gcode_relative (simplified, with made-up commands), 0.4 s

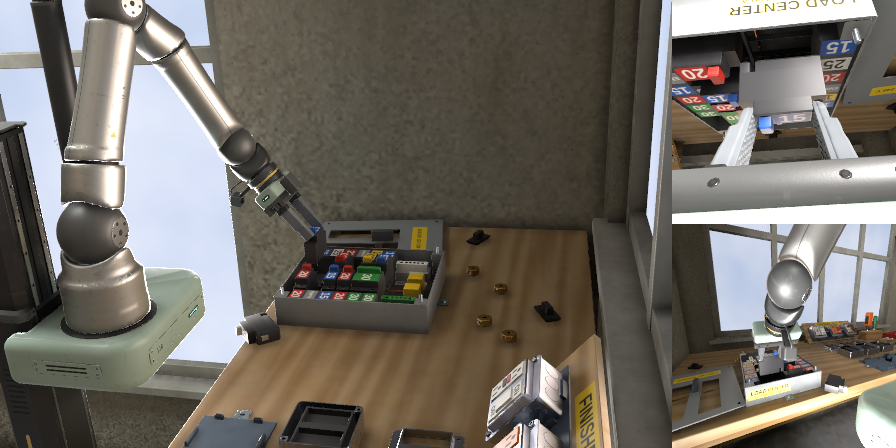R 317 329 133, 64 -1 -77, 1 100 -1, 49. Camera 779 -1079 703, -26 90 -36, 97 25 -7

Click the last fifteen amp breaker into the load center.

G91 G1 X-0.5 Y0.4 Z-3.8 A0.0 B0.0 C0.0 S39.1
